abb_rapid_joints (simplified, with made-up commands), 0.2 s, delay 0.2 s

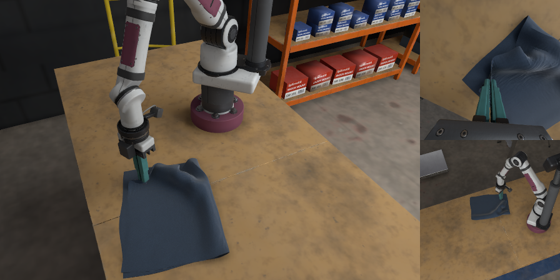R joints 15 37 119 -7 28 -5, 334 -88 26, 0 0 -100, 29 96 0, 2. Camera 811 254 646, -71 -24 -66, -33 94 1
MoveAbsJ [14.9,36.8,119.0,-6.6,28.2,-5.5], v10, fine, tool0;
g_MoveTo 2.0;

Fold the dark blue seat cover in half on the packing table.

MoveAbsJ [15.1,36.5,118.7,-7.0,28.8,-5.6], v10, fine, tool0;
g_MoveTo 0.0;
